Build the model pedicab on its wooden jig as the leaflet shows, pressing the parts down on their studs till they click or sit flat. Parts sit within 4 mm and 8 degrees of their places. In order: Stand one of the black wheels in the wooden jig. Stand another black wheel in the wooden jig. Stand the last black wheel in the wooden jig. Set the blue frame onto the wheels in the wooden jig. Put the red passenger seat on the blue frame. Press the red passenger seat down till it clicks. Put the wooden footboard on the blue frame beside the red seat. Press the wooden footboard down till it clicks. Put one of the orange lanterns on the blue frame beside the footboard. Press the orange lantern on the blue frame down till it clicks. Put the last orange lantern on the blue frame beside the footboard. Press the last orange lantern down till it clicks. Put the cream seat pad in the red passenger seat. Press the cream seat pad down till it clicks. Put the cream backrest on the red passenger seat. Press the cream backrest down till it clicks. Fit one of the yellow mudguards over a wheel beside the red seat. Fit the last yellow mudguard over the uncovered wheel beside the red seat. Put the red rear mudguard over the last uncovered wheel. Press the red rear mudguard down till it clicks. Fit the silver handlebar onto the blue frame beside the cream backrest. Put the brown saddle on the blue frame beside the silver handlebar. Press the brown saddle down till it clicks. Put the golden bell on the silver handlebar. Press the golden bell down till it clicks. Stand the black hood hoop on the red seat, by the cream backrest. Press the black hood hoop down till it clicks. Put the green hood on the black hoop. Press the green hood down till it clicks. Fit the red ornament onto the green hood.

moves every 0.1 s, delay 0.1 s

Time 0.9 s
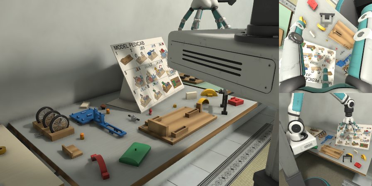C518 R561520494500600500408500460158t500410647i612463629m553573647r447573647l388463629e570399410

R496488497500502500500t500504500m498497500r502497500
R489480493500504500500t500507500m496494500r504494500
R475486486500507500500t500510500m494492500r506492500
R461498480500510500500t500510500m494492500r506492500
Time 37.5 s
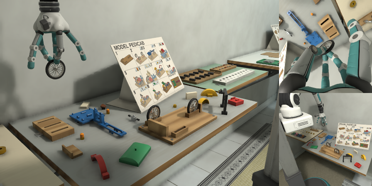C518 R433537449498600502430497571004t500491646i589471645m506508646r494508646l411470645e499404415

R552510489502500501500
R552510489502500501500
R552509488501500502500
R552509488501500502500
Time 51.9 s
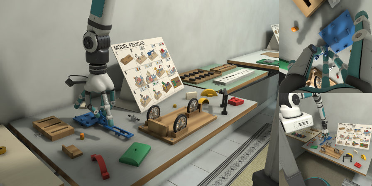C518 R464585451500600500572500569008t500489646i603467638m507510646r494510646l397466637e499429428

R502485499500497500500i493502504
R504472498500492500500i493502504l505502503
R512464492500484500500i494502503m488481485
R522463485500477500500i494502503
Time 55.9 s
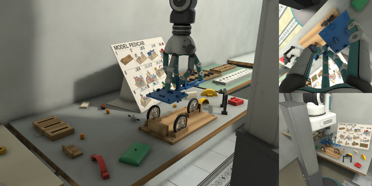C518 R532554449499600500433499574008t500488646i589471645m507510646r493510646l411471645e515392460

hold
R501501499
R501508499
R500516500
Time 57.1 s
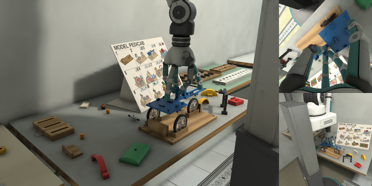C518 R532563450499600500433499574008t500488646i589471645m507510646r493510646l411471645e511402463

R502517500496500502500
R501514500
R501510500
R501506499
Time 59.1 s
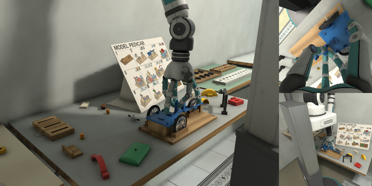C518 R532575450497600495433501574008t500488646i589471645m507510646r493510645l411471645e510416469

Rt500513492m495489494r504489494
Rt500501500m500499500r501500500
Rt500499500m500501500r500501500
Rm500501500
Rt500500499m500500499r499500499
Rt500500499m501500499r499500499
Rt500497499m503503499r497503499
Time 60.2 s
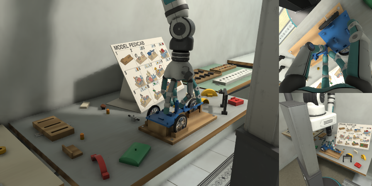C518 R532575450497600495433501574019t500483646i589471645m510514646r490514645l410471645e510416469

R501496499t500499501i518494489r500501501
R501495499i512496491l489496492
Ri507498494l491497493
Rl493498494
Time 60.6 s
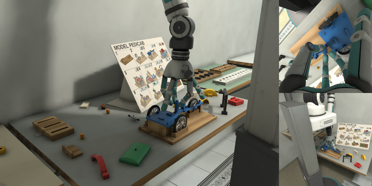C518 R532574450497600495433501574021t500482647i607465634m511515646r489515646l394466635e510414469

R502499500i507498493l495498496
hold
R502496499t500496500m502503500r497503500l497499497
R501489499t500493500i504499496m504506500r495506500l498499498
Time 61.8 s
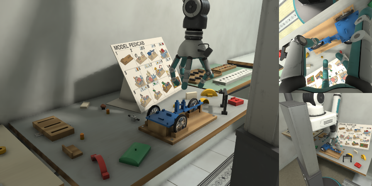C518 R546559460496600496419500559068t500458647i609465633m525534646r475534646l389464631e528398482

R541504531502484499500
R543505531502484500500
R543506532501483500500
R543506533501483499500
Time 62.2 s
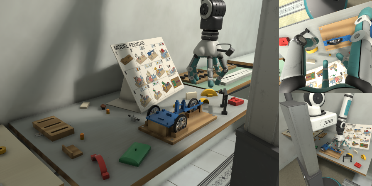C518 R564561474497600497407498538071t500457647i609465633m525535646r475535646l389464631e556400498

R543506533502483499500
R543506533502483499500
R542507533501484499500
R542508533501484499500
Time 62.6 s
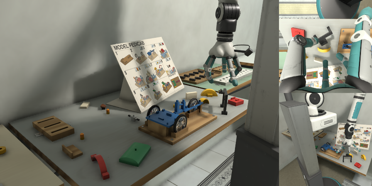C518 R583564488498600498401498513071t500457647i609465633m525535646r475535646l389464631e582400503

R541512532502483499500
R539517530502483499500
R534522526501485499500
R524527519501487499500
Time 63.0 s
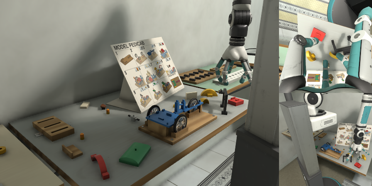C518 R600570502499600499401499488071t500457647i609465633m525535646r475535646l389464631e600405503

R514528511501489499500
R506524505501493499500
R502517501501497499500
R500508499
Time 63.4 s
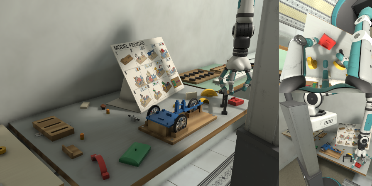C518 R606582507500600500403500475071t500457647i609465633m525535646r475535646l389464631e606416505

R499502498500500500500
hold
hold
R500509500
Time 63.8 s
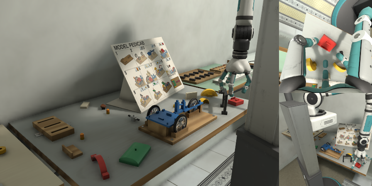C518 R606583507500600500403500474071t500457647i609465633m525535646r475535646l389464631e606419505

R500518501501501500500
R500519500
R500515500
R500510499
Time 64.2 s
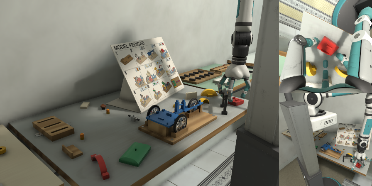C518 R606590507500600500403500475071t500457647i609465633m525535646r475535646l389464631e606425506

R500506498
hold
R500500499
hold
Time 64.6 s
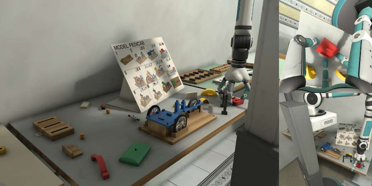C518 R606593507500600500403500475071t500457647i609465633m525535646r475535646l389464631e606428507

hold
hold
hold
R499499499
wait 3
Rt500504500m498498500r501498500
Rt500505500m496495500r503495500
Rt500505500m495492500r505493500
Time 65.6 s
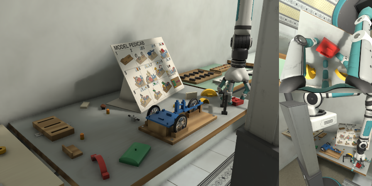C518 R606593507500600500403500475068t500459647i609465633m525534646r475534646l389464631e606428507

Rt500505500m498496500r502497500
Rt500505500m498496500r502497500
Rt500502499m499499499r501500500
Rt500505498i502499498m496495498r503497499l501500500
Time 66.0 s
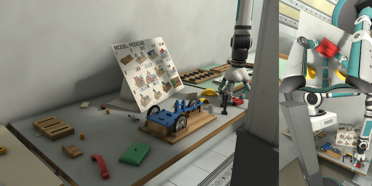C518 R606593507500600500403500475057t500464647i609465633m522530647r479529646l389464631e606428507

Rt500508497i498500501m494492497r504494498l504501503
Rt500510497i495501504m494491497r504493498l506502505
Rt500510497i495501504m495490497r504494498l505502504
Ri496501503m495489497l503501503
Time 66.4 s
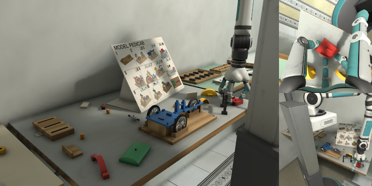C518 R606593507500600500403500475051t500466646i604466637m519530646r482524644l397466637e606428507

Rt500509497m495487496l502501501
Ri498501501l501500500
R500492499500501500500r501499500l502501501
R500480498500503500500l505502503
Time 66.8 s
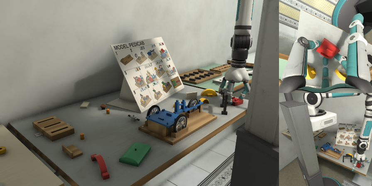C518 R606592507500600500403500475048t500466646i598468641m519530647r484521643l400467640e606428507

R498467497500507500500l506502504
R496458496500511500500
R491454492500514501500
R484455486499516501500
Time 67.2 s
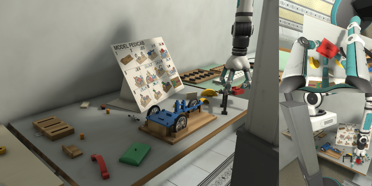C518 R604577506500600501401500488048t500466646i595469643m519530647r485520643l406469643e604415505

R476461480499516500500
R469471474500516500500
R464481470500517501500
R462490468499516501500
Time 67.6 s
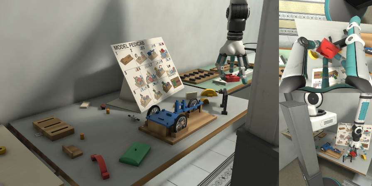C518 R593562497500600500401500513048t500466646i595469643m519530647r485520643l406470644e596399501

R461496467499516501500
R461500467500516501500m496486496
R461501467500517500500
R460501466499517500500
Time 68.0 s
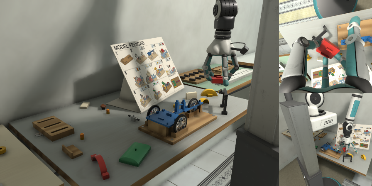C518 R576561483499600500407499536048t500466646i595469643m520530647r485520643l406470644e578398502

R460502466499516501500
R461502466500516501500
R462501467500516501500
R462501468499516501500
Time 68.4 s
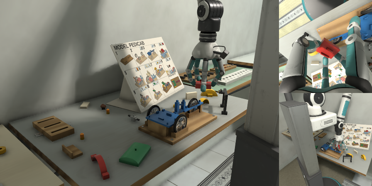C518 R558562469500600500419500558048t500466646i595469643m521530647r485520643l406470644e549401497

R463502469499516502500
R463502469499516502500
R463504469499516501500
R463507469499516501500
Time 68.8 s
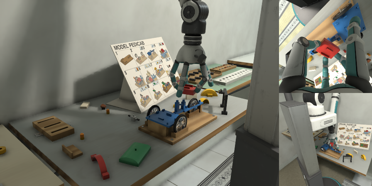C518 R541563455499600499435500576048t500466646i595469643m521530647r485520643l406470644e522403479

R466511472499515501500
R473516478499513501500
R483520486499510501500t500508497m494487495
R493520494500506500500
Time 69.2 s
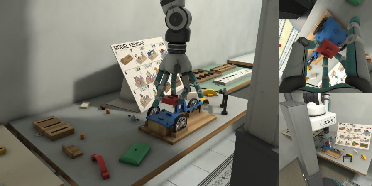C518 R527569444498600499452500588048t500466646i595469643m521530647r485520643l407470644e506407457

R499516499500502500500
hold
R501501500
hold
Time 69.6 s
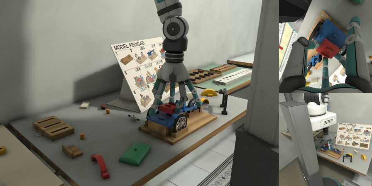C518 R526575443498600499455500589048t500466646i595469643m521529647r485520643l407470644e502414455

hold
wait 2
R502499501
hold
hold
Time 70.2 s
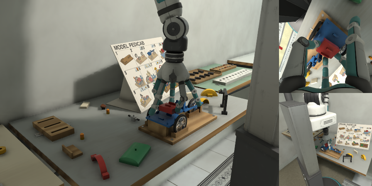C518 R527575444498600499455500589048t500466646i595469643m521529647r485520643l407470644e502414455

hold
R501501499501501500500
R501503499503501499500
R501504499m493487495
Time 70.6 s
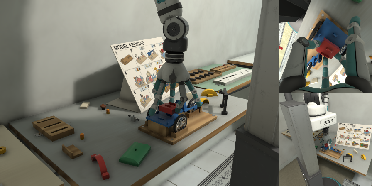C518 R527575444498600500456499590048t500466646i595469643m521529647r485520643l407470644e502414455

R501505499
R502505500
R502504501
hold
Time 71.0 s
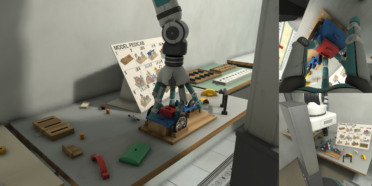C518 R527577444499600502456498590048t500466646i595469643m520530647r485520643l407470644e501417453

hold
hold
R501502499t500504499i502499499m497493498
R501503499t500499500i501500500m500499500
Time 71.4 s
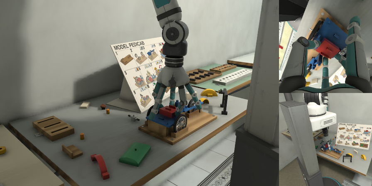C518 R527578444499600502456498590048t500466646i595469643m520530647r485520643l407470644e501417453

R501502500m501500500r500501500
Rm501501500r499501500
Rt500500499r499502500
Rt500499500i502499499m501501500r498502501l499500499
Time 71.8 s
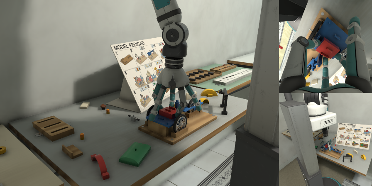C518 R527579444499600502456498590050t500464646i594470644m520531647r485521643l407470644e501419453

R501495499t500495500i505498497m503504500r495506501l495499497
R501490499t500494500i510497493m504504499r494509502l489496493
R501484500t500496500i513496490m503502499r494509502l488496492
R502481500t500499501r496506502l490497493
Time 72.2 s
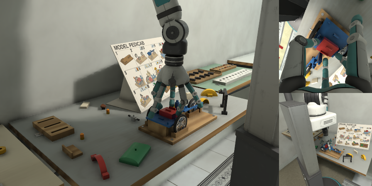C518 R527576443499600502456498590062t500459646i599468640m523534646r480528645l399467639e501417453

R501479500i507497494m500499500r497504501l494498495
R501480500t500501500l496499496
R501487500l495498495
Ri504499497l495498495
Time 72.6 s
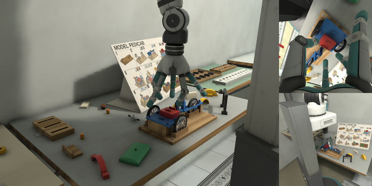C518 R527568444499600502456498590066t500459647i605466636m524534646r476533646l392465633e504407452

R501499499
Ri504499497
R500499499t500501500i506498494m500499500r501499500
R496500496499501500500t500505500m498496500r503496500
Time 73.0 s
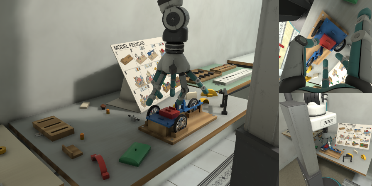C518 R527567443499600502456498590066t500459646i608465634m524533646r476533646l388463629e504406452

R491500493499504500500t500508500m496494500r505493500
R493499494499517500500t500510500m494492500r506491500
R498499497499532500500t500511500m493491500r506491500
R501499500499540500500t500511500m493491500r507491500
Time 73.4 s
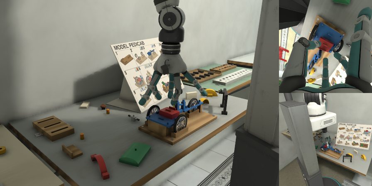C518 R524567441500600500473500596049t500468646i609465633m519527646r481526647l388463629e503406448

R502499500500542500500t500511500m493491500r507490500
R502499500500542500500t500511500m493491500r507490500
R501500499500542500500t500511500m493490500r507490500
R501500500500541500500t500505498i504499496m498496498r503496498l500500501
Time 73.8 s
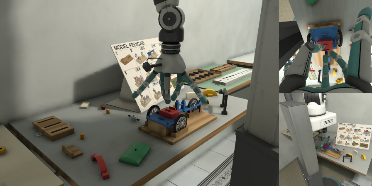C518 R524567441500600500534500594022t500482647i608465633m512517647r489515647l388463629e503405449

R502499500500538500500t500517490i502499498m491487491r510487491l503501503
R502499500500524500500t500502500i504499496m499498500r502498500l500500501
R501499500500509501500r500500502
Rt500494505m500502504
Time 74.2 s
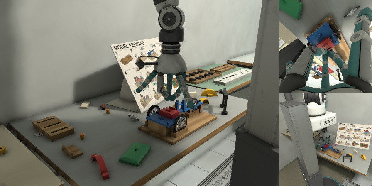C518 R524567441500600500572500570004t500492643i608465633m508509644r494508645l389464631e503405449

Rt500507496i503499497m495495496r505494496l500501500
Rt500499500i502499498m499499500r500501500l499500499
Ri504498496
Rt500495503r499503502
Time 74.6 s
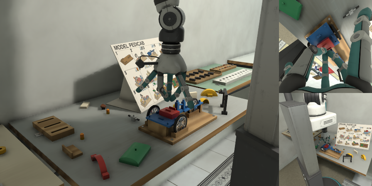C518 R524567441499600500572500569004t500491644i608465634m508508646r493507645l388464630e503405449

hold
Ri503499497
Ri504499496
Ri503500497
R501501499
R501508499i502499498
R501516500i502499498
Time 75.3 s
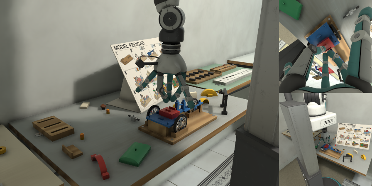C518 R524568441499600500572500570009t500488647i609465633m508510647r492510647l387464629e503406449

R501518500
R502516500i504499496
R501514500500500500500
R501513500
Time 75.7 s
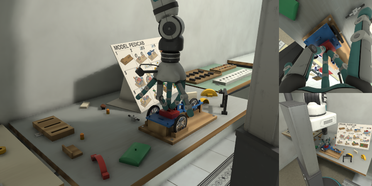C518 R524575441499600500572500570009t500488647i608465633m508510647r492510647l387464629e501414450

R501515500i502499498
R501518500m500502502r499503502
R501518500t500497502m500503502
Rt500499501i504499496m500502501r500502501l501500501
